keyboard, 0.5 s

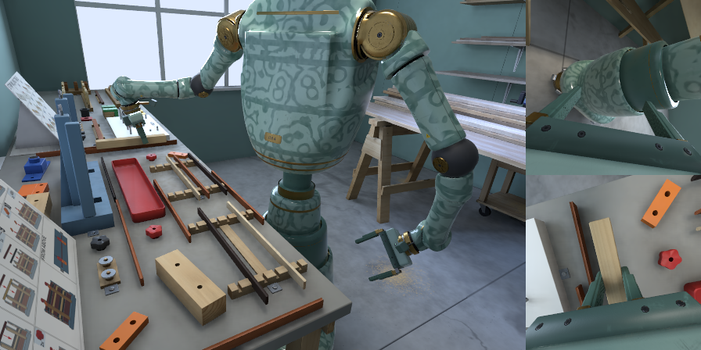R -466 404 1263, 22 97 13, 50 1 -87, 30. L 352 629 830, -75 62 24, -23 -58 78, 110. Base. Camera 1258, 2 39 92, 100 -4 0

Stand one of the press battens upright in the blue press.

R> a11 r51 s78 k9 e1 j20 x30
